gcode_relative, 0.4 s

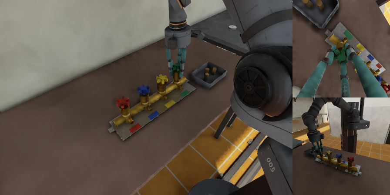R 297 -482 103, -8 8 -99, -63 77 11, 38. Base. Camera 364 92 552, 10 -67 -74, -99 -9 -6

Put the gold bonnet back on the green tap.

G91 G1 X-1.0 Y1.1 Z-4.4 A-3.1 B-2.8 C0.2 S28.8
